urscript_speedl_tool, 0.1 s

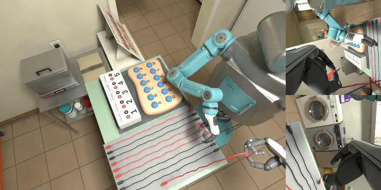R 257 861 192, -48 80 -36, 49 -10 -87, 17, tips 15 24 125, 16 69 125, 6 44 74. L 318 619 80, -83 56 -6, 7 0 -100, 1, tips 18 -34 106, 19 -56 108, 6 -45 64. Base. Camera 1896, -3 89 45, 100 3 0

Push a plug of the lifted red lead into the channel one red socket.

speedl(in_tool([0.037, 0.129, 0.020, 0.02, -0.04, -0.28]), a=5) # right
rq_move(208) # right
set_thumb([0.000, 0.000, 0.000]) # right
set_index([0.000, 0.000, 0.000]) # right
set_middle([0.000, 0.000, 0.000]) # right
speedl(in_tool([-0.127, 0.005, -0.063, 0.00, 0.00, 0.00]), a=5) # left
rq_move(255) # left
set_thumb([0.000, 0.000, 0.000]) # left
set_index([0.000, 0.000, 0.000]) # left
set_middle([0.000, 0.000, 0.000]) # left
set_base([0.000, 0.000, 0.00])
